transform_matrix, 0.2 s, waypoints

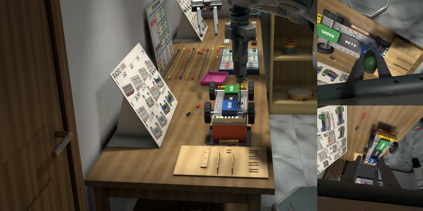R 545 -191 317, 0 66 -75, -100 0 0, 52. L 466 161 251, -1 0 -100, -43 90 0, 29. Base. Camera 718 1789 760, 3 -93 -36, -100 -1 -6
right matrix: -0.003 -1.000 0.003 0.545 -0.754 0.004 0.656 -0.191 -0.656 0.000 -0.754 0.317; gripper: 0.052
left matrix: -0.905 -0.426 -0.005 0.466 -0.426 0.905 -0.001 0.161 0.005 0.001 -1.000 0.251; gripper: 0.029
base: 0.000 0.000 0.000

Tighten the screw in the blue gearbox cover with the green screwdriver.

right matrix: -0.002 -1.000 0.004 0.545 -0.755 0.004 0.656 -0.192 -0.656 -0.001 -0.755 0.316
left matrix: -0.612 -0.791 0.000 0.466 -0.791 0.612 -0.001 0.160 0.000 -0.001 -1.000 0.250; gripper: 0.019
